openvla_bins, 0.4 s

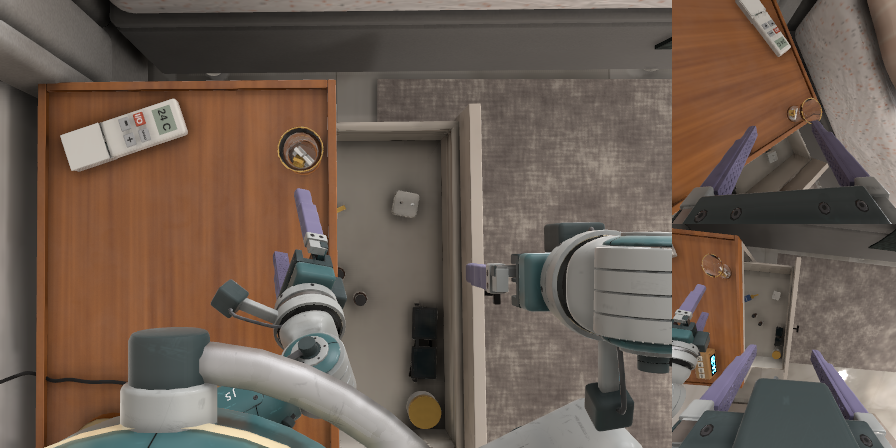R 171 44 560, 0 3 100, 100 -1 0, 80. L -52 8 734, -16 -55 82, 32 -82 -48, 80. Camera 1358, 0 -3 -100

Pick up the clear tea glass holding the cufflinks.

128 128 128 128 128 128 255 143 122 149 151 58 196 255
